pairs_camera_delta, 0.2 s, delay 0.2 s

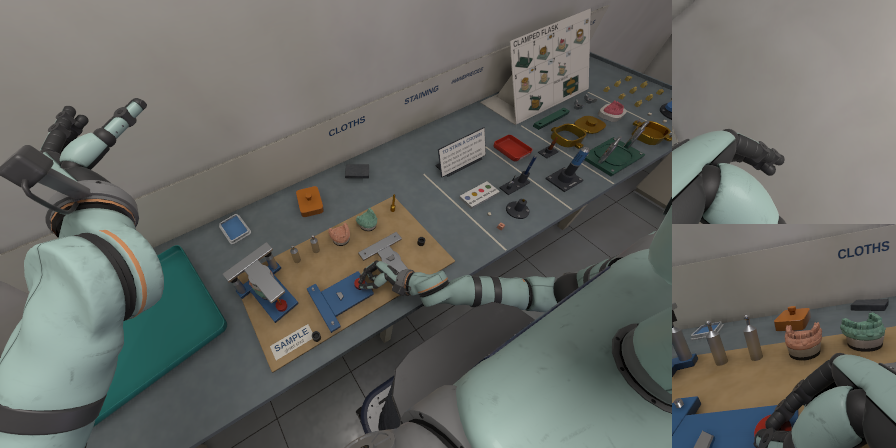R 70 158 855, -75 50 43, -18 -78 60, 0, tips 16 28 104, 15 40 102, 5 37 56. L -252 -120 339, 16 -89 42, 94 1 -33, 81, tips 13 10 103, 18 -89 104, 3 -89 105. Base. Camera 827, -8 -59 -80

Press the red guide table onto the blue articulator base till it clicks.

R: position x=-1 y=-2 z=-2 rotation rx=+0.0 ry=+1.0 rz=-0.5 grip=+9 thumb thumb_x=-3 thumb_y=-3 thumb_z=+0 index index_x=-3 index_y=+15 index_z=+4 middle middle_x=+0 middle_y=+0 middle_z=+6 | L: position x=-3 y=-1 z=+2 rotation rx=-0.2 ry=+0.1 rz=+0.0 | base forward=+0 left=+0 turn_left=+0.0
